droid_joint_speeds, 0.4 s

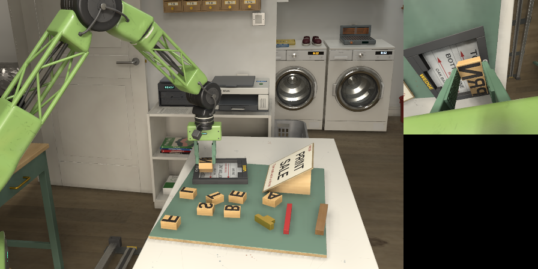R joints -15 37 99 0 45 133, 837 209 59, 0 0 -100, -89 46 0, 45. Torso joints 551. Base. Camera 284 -1084 651, 37 87 -33, 92 -40 -3

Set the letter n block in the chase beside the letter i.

[0.00, 0.02, 0.02, 0.00, -0.04, -0.02, 0.61, 0.000, 0.000, 0.000, 0.000]
